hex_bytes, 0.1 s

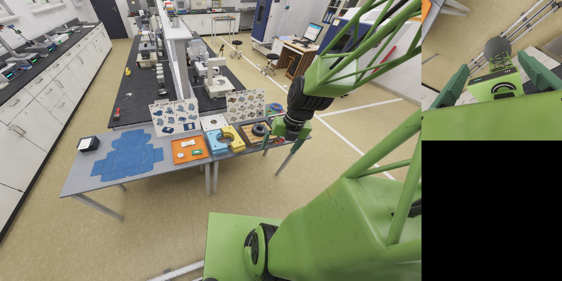R 272 447 352, 0 100 0, 98 0 -19, 104. Base. Head 5 49. Camera 976, 0 75 66, 100 0 0

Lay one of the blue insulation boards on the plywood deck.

80280080D8008008000007FF804800800800
